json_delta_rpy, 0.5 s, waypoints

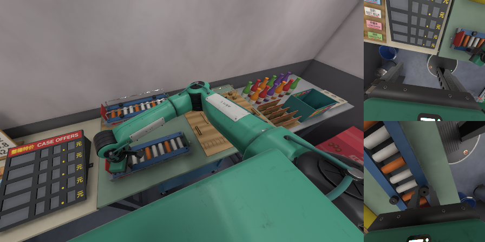R 401 125 913, 0 0 -100, -96 27 0, 23. L 352 414 1173, 0 0 -100, 0 -100 0, 110. Base. Head -22 50. Camera 126 -26 1476, 59 -24 -77, -37 -93 0

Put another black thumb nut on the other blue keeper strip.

{"right": {"position": {"x": -1.5, "y": -1.2, "z": -3.8}, "rotation": {"roll": 0.2, "pitch": -0.6, "yaw": 0.5}, "grip": 0.13}, "left": {"position": {"x": 0.1, "y": 0.1, "z": 0.0}}, "base": {"forward": 0.0, "left": 0.1, "turn_left": 0.0}, "head": {"pan": 0.1, "tilt": 0.0}}
